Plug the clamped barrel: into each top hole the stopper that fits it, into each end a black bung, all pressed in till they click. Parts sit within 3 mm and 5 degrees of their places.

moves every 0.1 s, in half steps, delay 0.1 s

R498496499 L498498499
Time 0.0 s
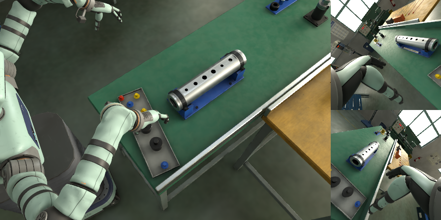C563 R477706343500600500589500546081t513490603i518589604m503590605e427663263 L434696447500600500411500455080t513510603i518411604m503410605e356685472

B500502498
B499506492
L495496502 B498512485
R494496503 B497518477
B496524469
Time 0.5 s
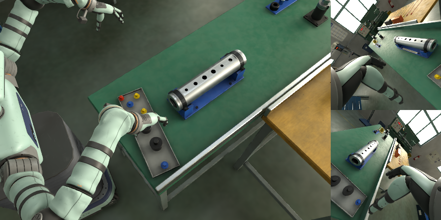C563 R474706340500600500591500542081t513490603i518589604m503590605e420663263 L436696446500600500409500459080t513510603i518411604m503410605e358685475

B495530462
L496498503 B495535456
B495540449
B494545443
B494550438
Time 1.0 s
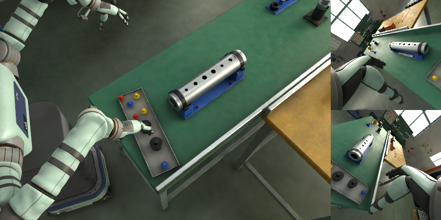C563 R460706333500600500597500525081t513490603i518589604m503590605e393663267 L441696444500600500403500476080t513510603i518411604m503410605e370685486

B494553433
B494556429
B493559426
B493561423
B493563420
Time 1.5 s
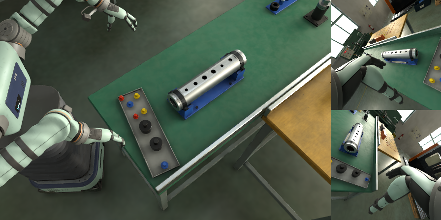C563 R436706328500600500600500497081t513490603i518589604m503590605e354663283 L449696439500600500400500503080t513510603i518411604m503410605e392685499

B493564419
B493565418
B493565419
B493564419
B494563420
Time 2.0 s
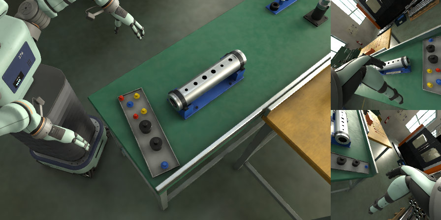C563 R409706330500600500594500466081t513490603i518589604m503590605e316663312 L455696432500600500406500534080t513510603i518411604m503410605e420685506

B494561423
B493559427
B493556430
B494552434
B495548439
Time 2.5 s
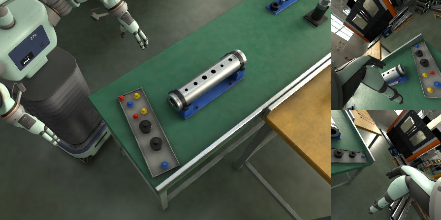C563 R386706339500600500581500441081t513490603i518589604m503590605e292663347 L460696424500600500419500559080t513510603i518411604m503410605e446685504

B495544444
B495539450
B495534456
B495529463
B496524470
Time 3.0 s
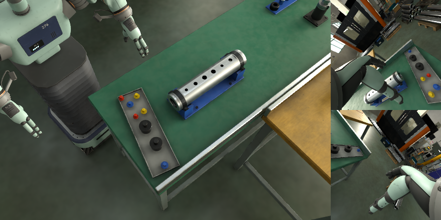C563 R373706348500600500569500427081t513490603i518589604m503590605e282663373 L461696418500600500431500573080t513510603i518411604m503410605e462685499

B497518478
B498511486
B500505493
B501505498
B502513500
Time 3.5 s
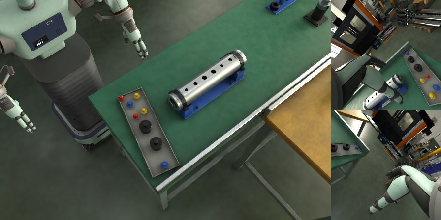C563 R370706350500600500565500424081t513490603i518589604m503590605e281663381 L461696416500600500435500576080t513510603i518411604m503410605e467685498

B503525501
B505536501
B506546500
B507554500
B508559500
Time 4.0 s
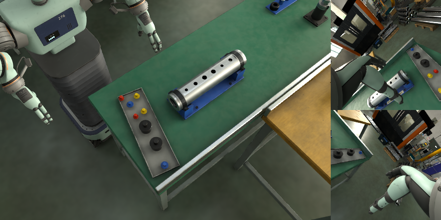C563 R388706363500600500565500424081t513490603i518589604m503590605e299663392 L480696428500600500435500576080t513510603i518411604m503410605e485685510

R496498500 B509562500
B509562500
B508560501
B508556501
B507550500
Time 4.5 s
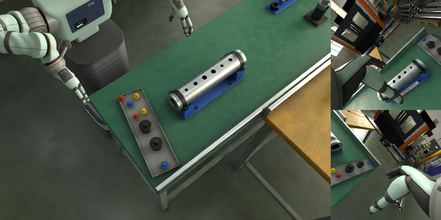C563 R417706381500600500565500424081t513490603i518589604m503590605e327663410 L508696446500600500435500576080t513510603i518411604m503410605e513685528

B505541500
B504531500
B503519500
B501508500
hold
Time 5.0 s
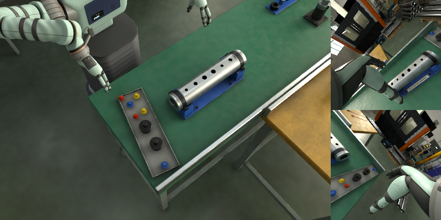C563 R430706389500600500565500424081t513490603i518589604m503590605e339663418 L521696455500600500435500576080t513510603i518411604m503410605e525684536

hold
hold
hold
hold
R503502504e504508493 L503502504
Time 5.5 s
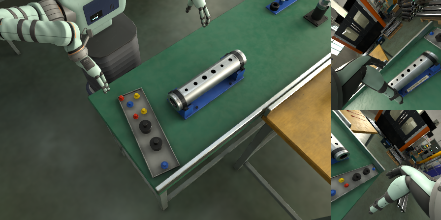C563 R429706389500600500565500424081t513490603i518589604m503590605e340663418 L520696454500600500435500576080t513510603i518411604m503410605e525685536

R500514500e505532482 L500514500e502506501
R498530499502500501500e504558475 L499528497e504514502
R499542497e505576471 L499542497502500501500e507530499
R502550496e504582468 L501550498e510538499
R502550501e504576472 L502550501e509538500
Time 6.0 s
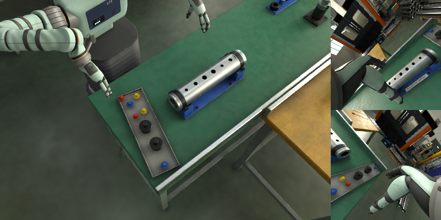C563 R430717388499600501565501424081t513490603i518589604m503590605e340679412 L521706453499600501435499576080t513510603i518411604m503410605e527691537

R500544504e504570477 L500544504e510540499
R498538504500500500500e505568478 L497538505e510542494
R498538504e508568477 L498538504e510540494
R497538501e507566479 L499538502e510540494
R499536502e509562480 L499534502e509540491
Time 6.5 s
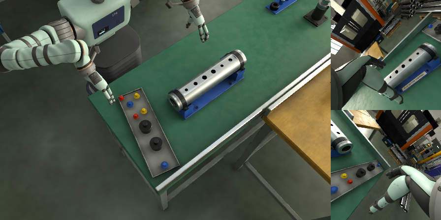C563 R430729388499600501565501424081t513490603i518589604m503590605e341698406 L521719453499600501435499576080t513510603i518411604m503410605e530701537

R499532502e509562480 L499532502e509540491
R498532504e511562481 L498532504e508540493
R497532505e511568479 L495530504e508540493
R497524505e515570476 L494522506e507540490
R497510505498500499500e513552480 L496508507498500499500e506528494
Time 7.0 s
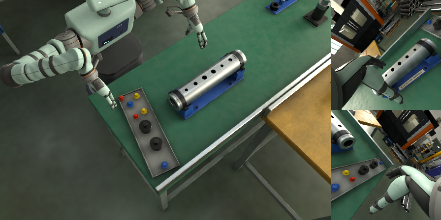C563 R429739388499600501565501424081t513490603i518589604m503590605e343717401 L520728454499600501435499576080t513510603i518411604m503410605e532712536

R496496507e508526489 L494496506e501508498
hold
hold
L501500503
R501502498
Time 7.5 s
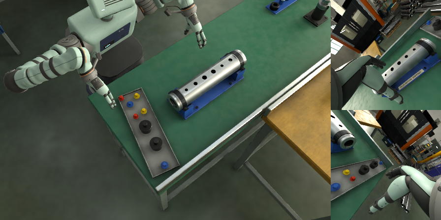C563 R429738389500600500565500424081t513490603i518589604m503590605e343720400 L520728455500600500435500576080t513510603i518411604m503410605e532713536

R504502497t500504501i500497501m500496500 L499504497t500497501i500503501m500504500
R509506491500502500500t500509501i500491501m500491500 L489508496500504500500t500491501i500509501m500509500
R520514479500504500500t500511501i500489501m500488500 L475516491500508500500t500488501i500511501m500512500
R539524462500506500500t500513500i500488500m500488500 L459528482500514500500t500488500i500512500m500512500
R555534446498508499500t500511500i500490500m500488500 L444540474500518500500t500489500i500510500m500512500
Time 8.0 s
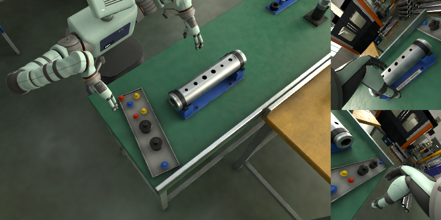C563 R434742384500600501563501422063t513501605i518577606m503578605e348720397 L515732452500600500440500580063t513499605i518423606m504422605e532714534

R565540435498510499500t500511500i500489500m500488500 L436550467500522500500t500489500i500511500m500512500
R570540431500512500500t500513500i500489500m500488500 L428552465500524500500t500487500i500511500m500512500
R572538430498512499500t500512500i500489500m500488500 L425554466499526502500t500488500i500511500m500512500
R571538432498512499500t500501500i500499500m500499500 L425554466499526502500t500491500i500505500m500505500
R570538431498512499500t500505499i500496499m500498499 L425554466499524502500t500497500i500506500m500505500
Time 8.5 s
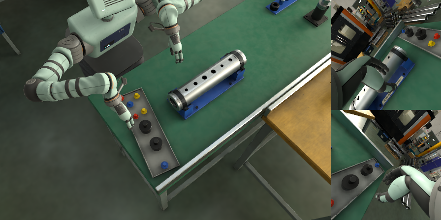C563 R453753365499600501554502416032t513517605i518562606m503561605e367724390 L495747442501600500459500591030t513482605i518439606m504440605e532718520

R570540431496512498500t500502500i500496500m500497500 L425556466499524502500t500501500i500502500m500501500
R570542431496512498500t500504500i500495500 L425556466500526500500t500496499i500505499m500503499
R570544431498512499500t500502500i500498500m500499500 L427554467500526500500t500500499i500502500m500501500
R568548434498510499500t500499500i500499500m500499500 L427554467499524502500t500495499i500504499m500502500
R566552438496510498500t500502500i500498500m500499500 L425552466499524502500t500500501i500499500m500499500
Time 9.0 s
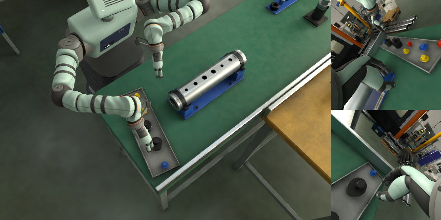C563 R473766345499600502545502411027t513520604i518558605m504559605e391731389 L475763432500600501482500598024t513480604i518443605m504442605e528726502

R562554440496512498500t500507499i500495499m500497500 L426552464499526502500t500500501m500499500e472558430
R553552449496510498500t500501500i500501500m500499500 L426550464499526502500m500499500
R537540466496508498500i500502500 L431546467500522500500
R522526480 L437538473498520499500m500501500
R508510493 L451526480497516501500
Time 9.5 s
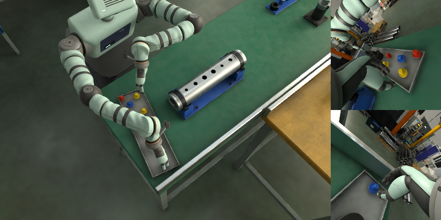C563 R485779333499600501538501407024t513521604i518558605m504558605e413740395 L456777422501600501505499600025t513480605i518442605m504442605e519738485

R501500503498502499500 L470516488499510502500
L487506495
hold
hold
hold
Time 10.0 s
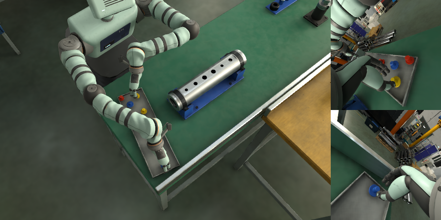C563 R486779332500600501537501407025t513521604i518558605m504558605e414740395 L452779420500600501509499600025t513480605i518442605m504442605e517740482

hold
R495496504
R493494508 L500496504
L500494504
hold
R497496505
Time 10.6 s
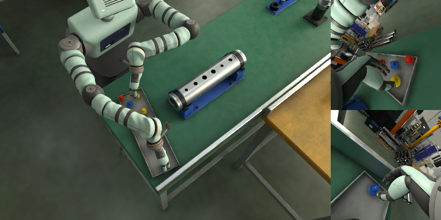C563 R485779333500600500537500407025t513521604i518558605m504558605e413740395 L452779420500600501509499600025t513480605i518442605m504442605e517740482

hold
R497496505
L499502502
L501510503
R500500504 L501518503t500493499i500504500m500505500
R502510505498498499500 L501524503
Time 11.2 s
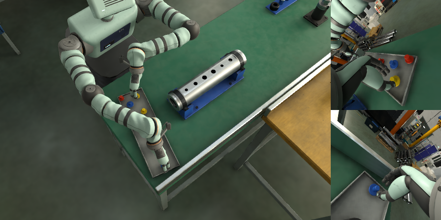C563 R485779333500600500537501407025t513521604i518558605m504558605e413740395 L452781420500600501509499600023t513478605i518443605m504443605e517742482

R502518505t500505500i500495500m500495500 L501524503t500494500i500505500m500505500
R500524504 L499516502t500496500i500505500m500505500
R497522505t500505500i500495500m500495500 Lt500497500i500505500m500505500
R497512505t500504500i500495500m500495500 L498500504t500496500i500505500m500505500
R498504504t500504500i500495500m500495500 Lt500499500i500501500m500501500
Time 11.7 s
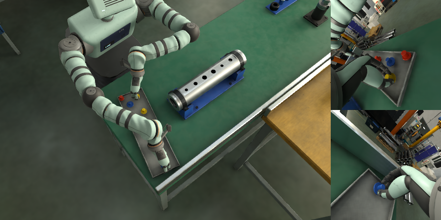C563 R486785333500600500538500407014t513526604i518552605m504552605e412743394 L452785420500600500509500600010t513472605i518450606m504451606e518745482

Rt500504500i500495500m500495500 Lt500495498i500502499m500501499
R497500505t500499500i500499500m500495500 L501492503t501490496i500505497m500502498
Rm500495500 L501480503t501488496i499507497m500504498
R497492505t500505499i500496499m500499499 L509462505
R497480505t501511497i500493498m500499499 L529444509498498499500t500494498i500504499m500503499
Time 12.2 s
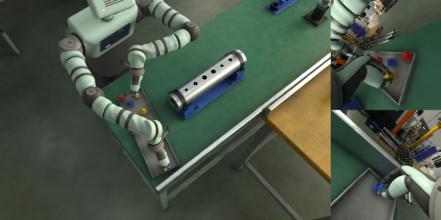C563 R486785333500600500538500407010t513526605i518550606m503546606e413743394 L453781420500600501509499600007t513470604i517450605m503450605e518742483

R505464516500498500500t501514496i499492497m500499498 L552440517
R516452538500494500500t501510497i499493498 L572442523i500505499
R527448560500490500500 L586450526t500493498
R534448575500486500500m500497499 L589456528t500491497i499506498
R538454585500484500500t502510497i500492497 L589460528t501490497m501504498e542506569
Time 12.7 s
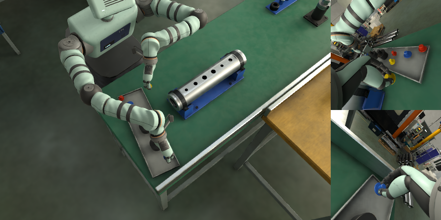C563 R492774344500600500545500410008t512528604i518550606m503547605e412736395 L473767426500600500508500600008t513471604i518450605m503450605e529736498

R539456587500484500500t502511497i500491497 L592462527500498500500i499507498
R540458586500486500500t502513496m501496498 L592466527
R540460586502486501500i499491497 L592468527
R541462588503484499500 L592470527
R541464588501484498500 L592472527
